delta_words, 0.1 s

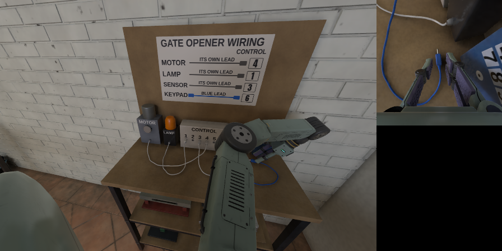R 358 453 472, -49 84 24, 45 0 89, 28. Base. Head 36 29. Camera 489, 0 49 87, 100 0 0

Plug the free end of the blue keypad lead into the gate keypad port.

R left 1 down 9 away 1 B500500500 E499500
